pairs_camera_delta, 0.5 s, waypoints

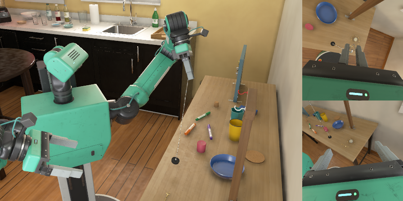R -201 151 710, 82 29 49, 33 46 -83, 110. L 150 -92 1025, 27 96 9, -25 16 -96, 17. Camera 884, 0 -88 -47

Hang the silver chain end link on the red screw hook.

R: position x=+0 y=+0 z=+0 rotation rx=+0.0 ry=+0.0 rz=+0.0 | L: position x=+122 y=+26 z=-81 rotation rx=+9.3 ry=+8.3 rz=-8.9 grip=-3
